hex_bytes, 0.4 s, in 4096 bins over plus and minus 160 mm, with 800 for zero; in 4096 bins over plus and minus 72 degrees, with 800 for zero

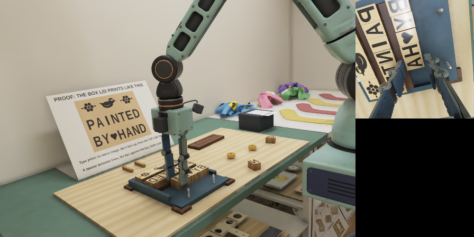R -28 321 737, 0 100 0, 71 0 -70, 37. Base. Camera 379, -2 22 97, 100 8 0

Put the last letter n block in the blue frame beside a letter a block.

8B88416D88037FF82AA6C800800800
